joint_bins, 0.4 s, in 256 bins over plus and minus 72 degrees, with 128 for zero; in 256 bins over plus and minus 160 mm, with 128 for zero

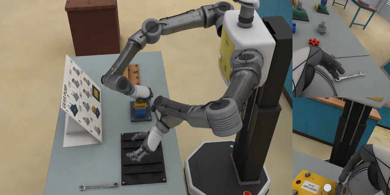R joints 92 8 -106 47 -47 103 57, 530 40 116, -3 -33 -94, -100 3 2, 0, tips 18 39 123, 19 63 124, 7 47 74, -11 43 65. L joints 81 83 -100 127 -153 72 7, 597 382 157, 76 -27 -59, -18 -96 21, 68, tips 12 -9 134, 26 -93 135, 7 -93 135, -11 -44 71. Torso joints 765. Base. Camera 555 1336 1279, -2 -75 -66, -100 6 -3

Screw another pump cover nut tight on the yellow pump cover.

144 124 124 159 91 123 74 16 127 126 128 128 130 128 128 128 130 128 128 132 128 128 128 128 128 129 128 167 128 128 128 128 128 128 128 128 128 128 128 128 128 128 128 128
